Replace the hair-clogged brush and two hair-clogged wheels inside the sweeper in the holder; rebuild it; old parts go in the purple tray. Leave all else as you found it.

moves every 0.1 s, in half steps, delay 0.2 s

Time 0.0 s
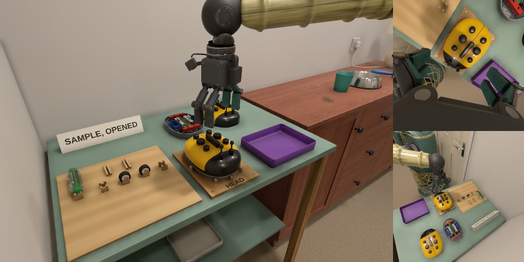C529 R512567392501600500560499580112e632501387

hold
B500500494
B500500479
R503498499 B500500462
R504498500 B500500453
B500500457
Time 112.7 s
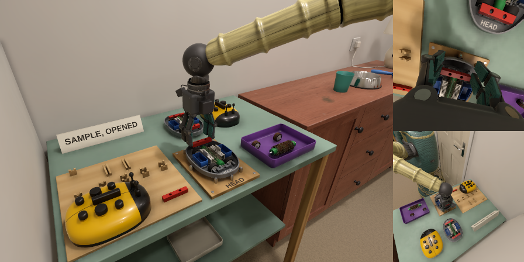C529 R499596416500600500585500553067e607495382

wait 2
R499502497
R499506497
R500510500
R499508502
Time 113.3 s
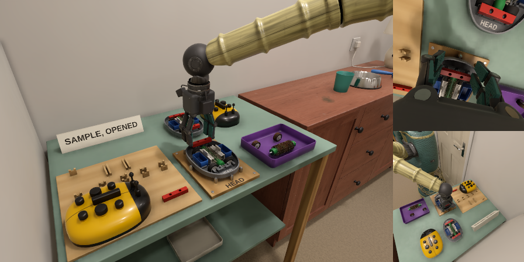C529 R499596416500600500585500553067e607495382

hold
R498506499
hold
R499506497
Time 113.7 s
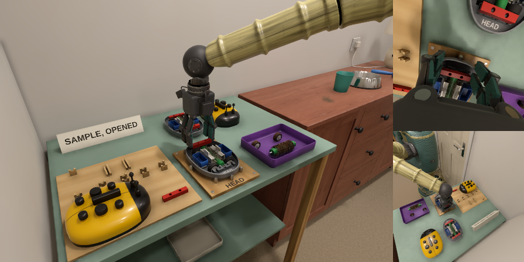C529 R499597416500600500585500553067e607496382

R502506496500502500500
R503506499
R502502501
R499500502
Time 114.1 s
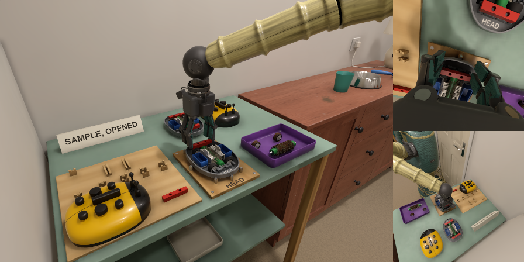C529 R500598416500600500585500552067e607496382

R497500501
R498502499
R498504499
R498506499
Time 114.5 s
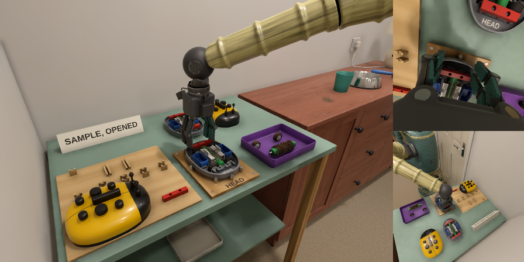C529 R500598416500600500585500552067e606496382

R500508500
R500512500
R500514500
R498514499
hold
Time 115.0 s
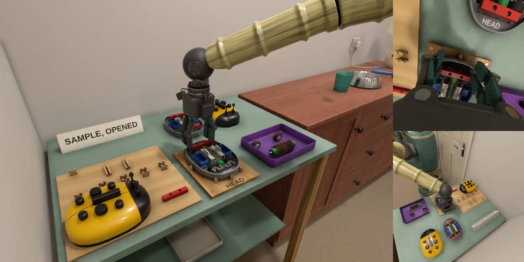C529 R500599416500600500585500552067e606496382

hold
R500506500
R500500500500500500511
hold
R498498499
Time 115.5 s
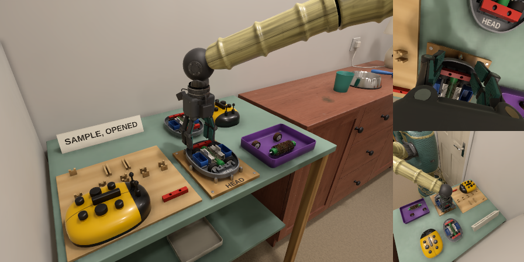C529 R500599416500600500585500552070e606496382

hold
R501494498
R501480498e507496499
R500462496e510490494
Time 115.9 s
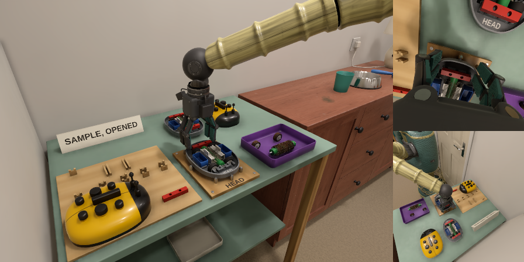C529 R499598416500600500585500552078e606496382

R495452475e507480486
R488452449e503472477
R485466425e496468473
R481486409e489468474
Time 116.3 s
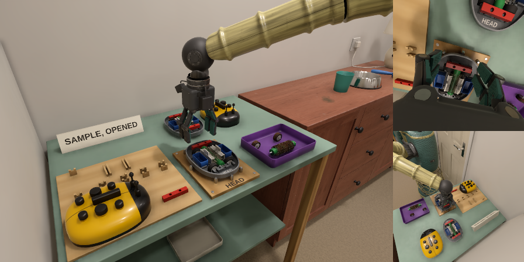C529 R498589411500600500585500552078e608491379

R480496404e484470474
R480500402e481474475
R479500401e480474474
R479500401e475474474
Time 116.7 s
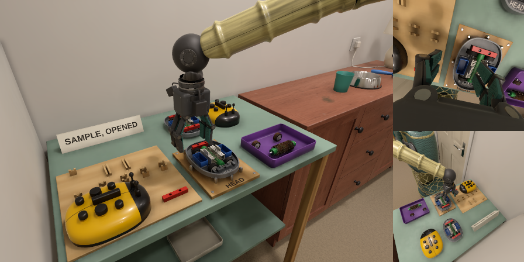C529 R494588390500600500585500552078e605485373

R480504402e472476472
R480508407e469480473
R483524424e467490481
R488540444500500500503e466498492
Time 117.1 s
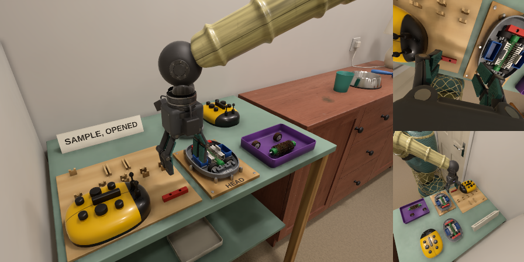C529 R489588369500600500585500552078e599479366

R494538472e476506499
R497526492e487506503
R501512498
hold
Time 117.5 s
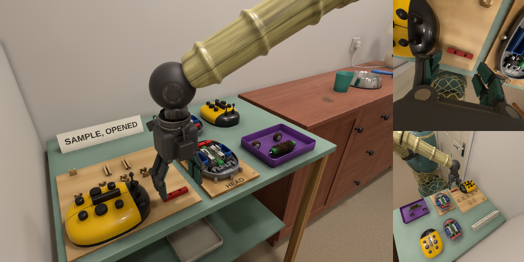C529 R488596361500600501585499552078e593479365

hold
hold
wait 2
R498524499500500500497
R498546499500498500500
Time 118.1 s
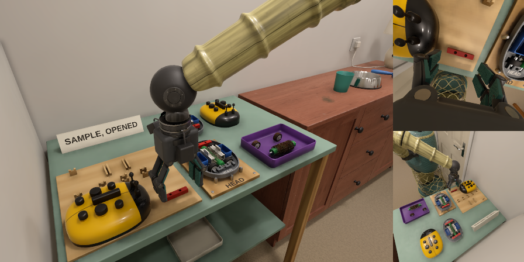C529 R488596361500600500585500552081e593479365

R499546502
R500528500
R501512498
Re501508507
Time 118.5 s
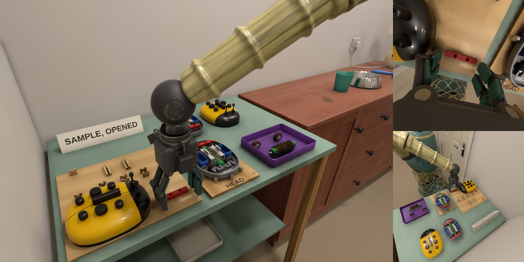C529 R488604362500600500585500553078e589481366

hold
R500500500498500499478
hold
hold
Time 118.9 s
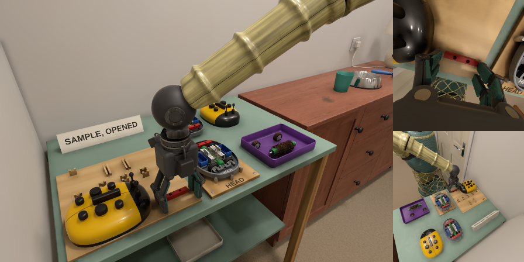C529 R488605362500600500585500553078e589482367

hold
hold
hold
R500490500
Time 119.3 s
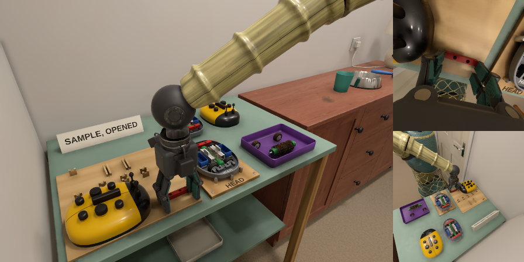C529 R488605361501600500585500553067e589483368

R502476501
R507452504
R519436512
R541436525e567484501
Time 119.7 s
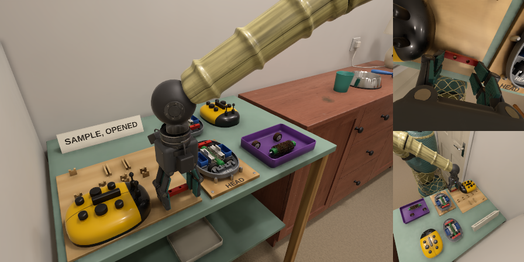C529 R489598362500600500585500553067e592480366

R559452539500500500500e582494511
R572474548e587502515
R575490550e583508513
R576498553e580512514
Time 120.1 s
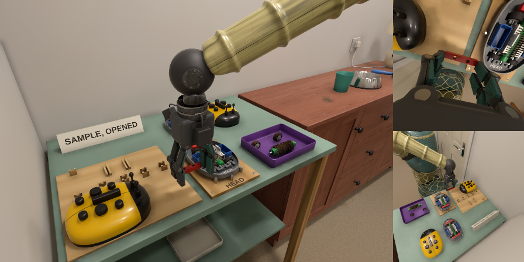C529 R500589370500600499585501553067e609479368

R575502552e579514513
R566518543e561516513
R551530533503502499500e543516513
R527532518e516512508
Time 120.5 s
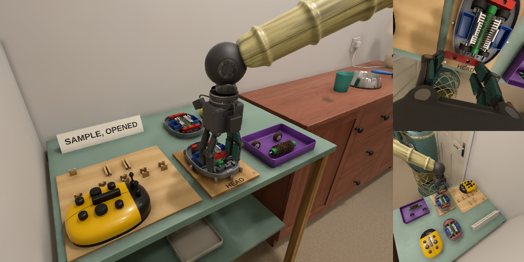C529 R517590381500600499585501553067e626482371

R506526505
R498514499
hold
hold
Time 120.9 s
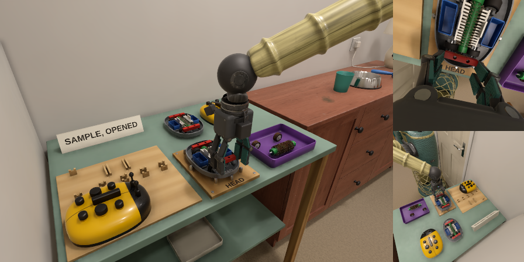C529 R520596383500600500585500552067e628484372

hold
hold
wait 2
R498502499
R498506499
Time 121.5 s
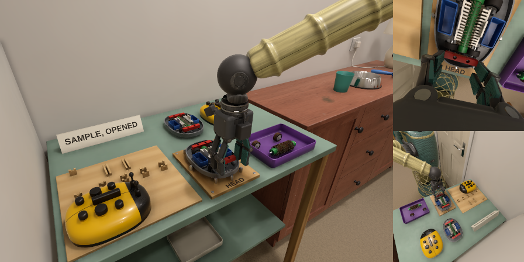C529 R520596383500600500585500552067e628484372

R498508499
R501506498
R501502498
R498502499
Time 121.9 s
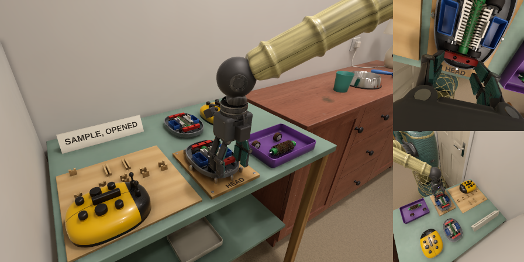C529 R520597383500600501585500552067e627484372

R496502498498500499500
R497502501
R499500502
R502500501
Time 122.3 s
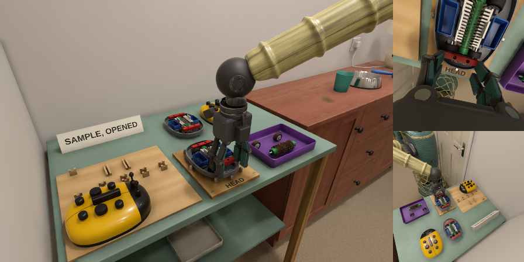C529 R520598383500600500585500552067e626484373

R504500500
R501500498
R499500497500500500500
R498504499
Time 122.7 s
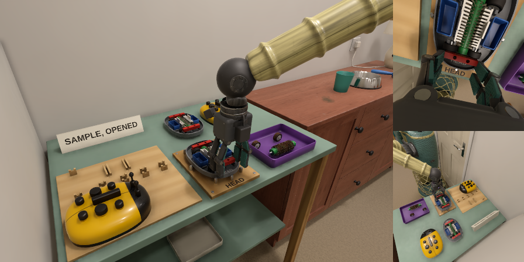C529 R520598383500600500585500552067e627485373

R498506499
R500506500
R500506500
R500510500
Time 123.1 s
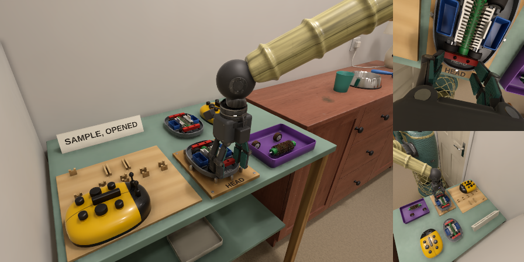C529 R520599383500600500585500552067e626485373

R500512500
hold
hold
hold
R500506500
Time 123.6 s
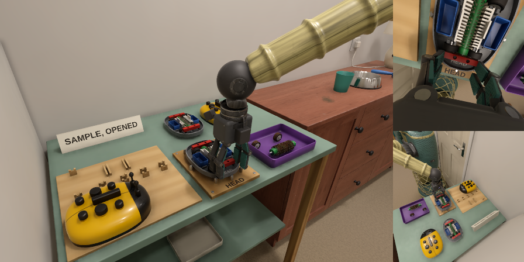C529 R520599383500600500585500552067e626485373

R500500500498500499511
hold
hold
hold
R498496499
